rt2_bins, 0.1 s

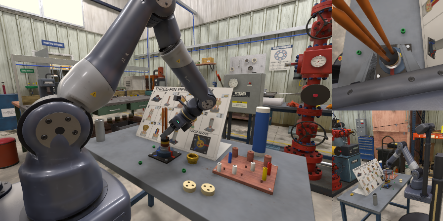R 452 33 102, -16 69 -71, 97 22 0, 48. Base. Camera -39 -364 319, 76 62 -18, 63 -78 -1

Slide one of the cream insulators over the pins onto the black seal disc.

0 127 114 134 128 128 128 145 128 128 128
